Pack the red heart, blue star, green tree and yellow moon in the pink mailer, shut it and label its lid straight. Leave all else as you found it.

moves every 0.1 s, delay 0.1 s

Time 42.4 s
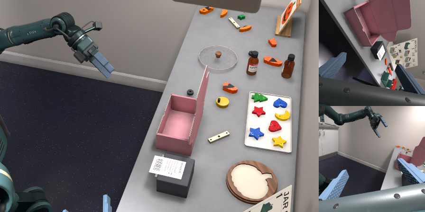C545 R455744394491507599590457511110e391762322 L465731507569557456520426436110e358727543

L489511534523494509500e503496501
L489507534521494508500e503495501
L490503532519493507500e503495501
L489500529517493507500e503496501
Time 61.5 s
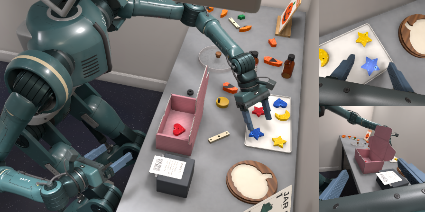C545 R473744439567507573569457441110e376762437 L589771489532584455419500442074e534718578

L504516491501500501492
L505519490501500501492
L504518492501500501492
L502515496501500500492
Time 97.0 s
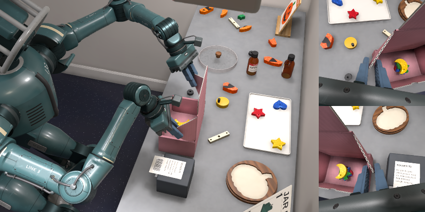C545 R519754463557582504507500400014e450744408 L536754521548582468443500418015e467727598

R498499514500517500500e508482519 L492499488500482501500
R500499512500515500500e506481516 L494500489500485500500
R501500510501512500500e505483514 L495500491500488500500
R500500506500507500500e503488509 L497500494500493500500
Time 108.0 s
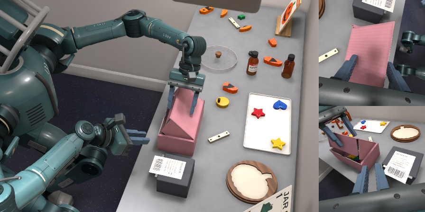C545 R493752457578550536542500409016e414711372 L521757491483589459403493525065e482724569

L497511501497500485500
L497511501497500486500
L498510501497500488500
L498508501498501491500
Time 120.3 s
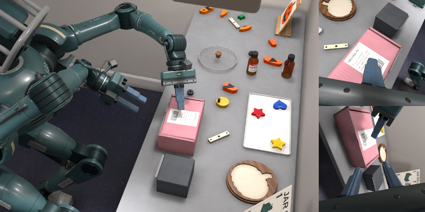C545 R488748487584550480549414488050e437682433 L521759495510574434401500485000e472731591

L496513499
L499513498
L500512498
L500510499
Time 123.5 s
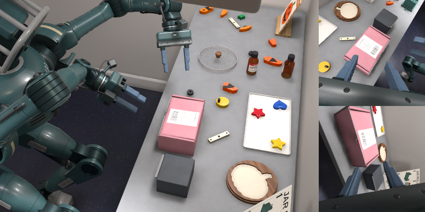C545 R488748487584550480549414488050e436682434 L519736516510574434401500484060e464724601

hold
hold
hold
hold
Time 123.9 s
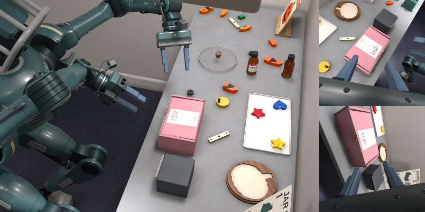C545 R488748487584550480549414488050e436682434 L519736516510574434401500484060e464724601

done
